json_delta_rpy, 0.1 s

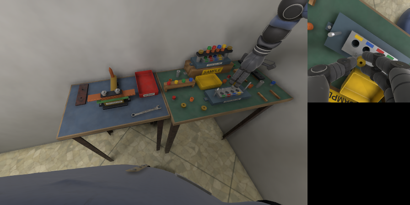R 718 -307 95, 1 0 -100, -83 55 -1, 7, tips 0 -15 176, 15 16 178, -15 15 177. Base. Camera 127 14 554, 57 16 -80, 27 -96 -1

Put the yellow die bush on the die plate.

{"arm": {"position": {"x": -0.6, "y": -7.4, "z": -3.5}, "grip": 0.00}}
